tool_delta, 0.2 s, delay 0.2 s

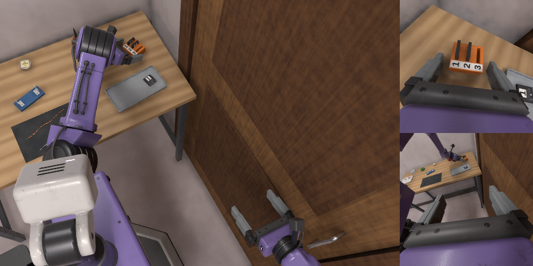R 208 881 189, -42 39 82, 90 7 43, 94. L -173 1175 845, 52 61 60, 75 0 -66, 94. Camera 2002, 8 92 39, 100 -8 0

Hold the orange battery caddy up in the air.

R500500500 L500500507500500500500
